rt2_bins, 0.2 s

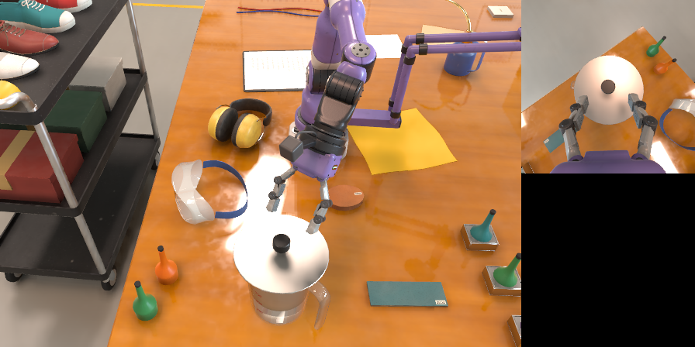R 413 -51 214, 49 -29 -82, -51 -86 0, 62. Camera 874 -54 762, -71 -7 -70, -10 100 0

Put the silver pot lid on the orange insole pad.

0 129 127 126 128 128 128 82
